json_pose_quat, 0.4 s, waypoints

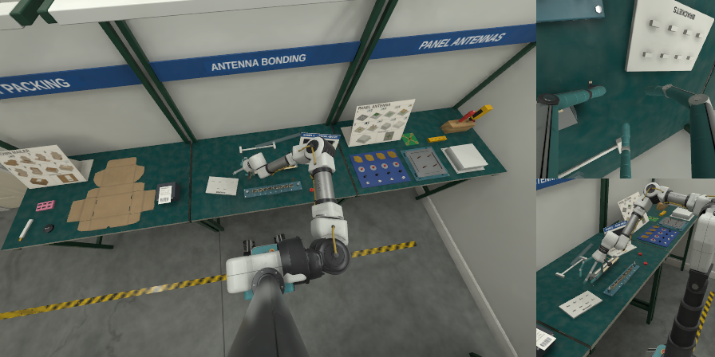R 623 83 57, 29 41 -86, 54 68 50, 75, tips 0 -44 200, 38 22 199, -38 22 199. Base. Camera 40 -18 1161, 41 -6 -91, -16 -99 0
{"arm": {"position": [0.623, 0.083, 0.057], "rotation": [0.075, 0.314, 0.913, 0.250], "gripper": 0.075, "thumb": [0.000, -0.044, 0.200], "index": [0.038, 0.022, 0.199], "middle": [-0.038, 0.022, 0.199]}, "base": [0.000, 0.000, 0.000]}

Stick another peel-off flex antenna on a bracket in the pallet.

{"arm": {"position": [0.605, 0.043, 0.054], "rotation": [-0.001, 0.323, 0.946, 0.000]}}
